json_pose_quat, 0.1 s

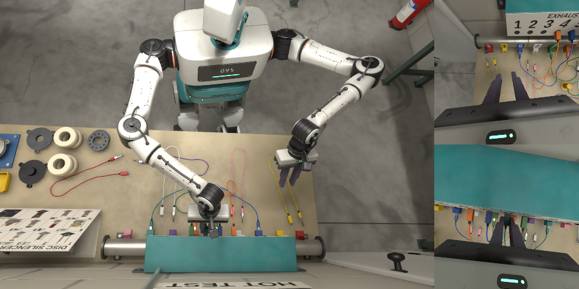R 653 -146 220, 32 -6 -95, -18 -98 0, 15. L 544 171 282, 43 -1 -90, -2 -100 0, 29. Base. Camera 658 -198 1214, -30 14 -94, 17 98 9
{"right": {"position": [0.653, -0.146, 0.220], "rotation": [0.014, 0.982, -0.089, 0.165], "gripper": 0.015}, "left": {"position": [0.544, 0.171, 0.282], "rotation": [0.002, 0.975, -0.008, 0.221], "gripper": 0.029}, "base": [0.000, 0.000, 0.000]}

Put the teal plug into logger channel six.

{"right": {"position": [0.658, -0.148, 0.221], "rotation": [0.013, 0.979, -0.088, 0.184], "gripper": 0.000}, "left": {"position": [0.546, 0.171, 0.281], "rotation": [0.002, 0.976, -0.008, 0.219]}}
